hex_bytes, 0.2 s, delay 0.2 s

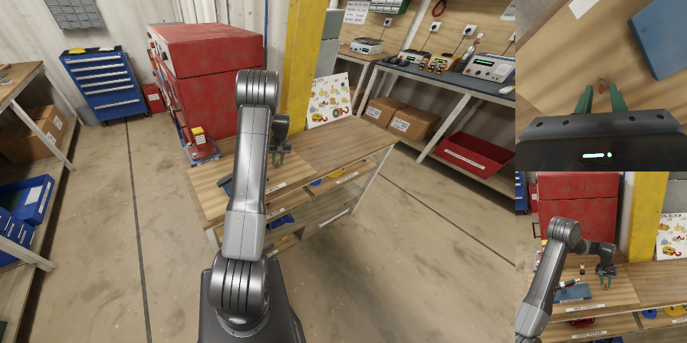R 101 628 734, 0 100 0, -100 0 0, 29. Camera 1524, 0 69 73, 100 0 0

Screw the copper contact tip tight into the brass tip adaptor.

80180580E800800800FF9
